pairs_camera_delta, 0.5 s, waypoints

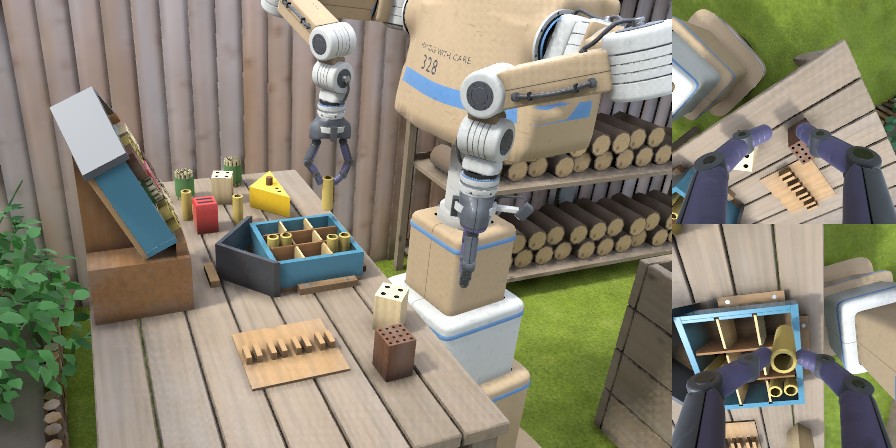R -18 -103 1446, -5 90 44, 98 -5 21, 20, tips 0 -19 145, 0 18 146. L 213 81 1054, -5 90 44, -17 42 -89, 22, tips 0 20 146, 0 -19 147. Base. Camera 715, 4 -90 -44

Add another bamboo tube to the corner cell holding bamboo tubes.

R: position x=+51 y=+62 z=-122 rotation rx=+0.3 ry=-7.3 rz=-3.7 grip=-15 thumb thumb_x=+0 thumb_y=+10 thumb_z=-4 index index_x=+0 index_y=-15 index_z=-5 | L: position x=+0 y=+0 z=+0 rotation rx=+0.1 ry=+0.0 rz=+0.1 thumb thumb_x=+0 thumb_y=+0 thumb_z=+0 index index_x=+0 index_y=+0 index_z=+0 | base forward=+0 left=+0 turn_left=+0.0
